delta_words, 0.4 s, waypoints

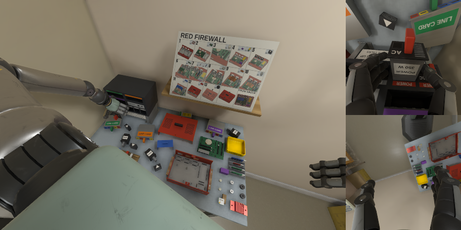R 410 324 45, 0 100 0, -83 0 56, 126, tips 0 -75 145, 23 74 147, 0 74 147, -23 74 147. L -363 651 593, 14 91 39, -95 1 32, 73, tips 0 48 145, 23 -42 147, 0 -42 147, -23 -42 147. Base. Camera 1653, 0 76 64, 100 0 0

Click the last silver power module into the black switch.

R right 0 tipaway 0 L left 10 up 1 near 30 close 3t500496500i500499500m500499500r500499500 B500500500
